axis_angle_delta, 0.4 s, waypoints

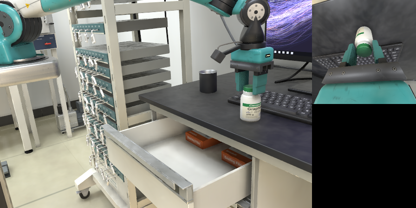R 712 -482 890, 0 0 -100, 0 100 0, 43. Camera 135 -956 1093, 49 82 -31, 84 -53 -8

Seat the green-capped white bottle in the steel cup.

position: 2.2 5.8 7.5; gripper: 2.8
